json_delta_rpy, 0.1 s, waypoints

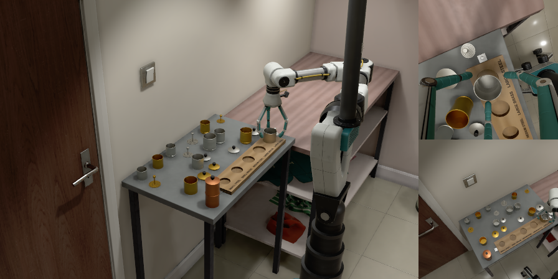R 416 -389 56, -1 1 -100, -57 82 1, 80, tips 0 -47 199, 40 23 200, -41 23 199. Base. Camera -365 1523 1223, 43 -75 -51, -87 -50 0

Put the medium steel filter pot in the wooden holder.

{"arm": {"position": {"x": 12.3, "y": 18.7, "z": 40.0}, "thumb": {"thumb_x": 0.0, "thumb_y": -0.3, "thumb_z": -0.5}, "index": {"index_x": 0.1, "index_y": 0.1, "index_z": -0.4}, "middle": {"middle_x": -0.4, "middle_y": 0.1, "middle_z": 0.0}}, "base": {"forward": -0.7, "left": -0.4, "turn_left": 0.0}}
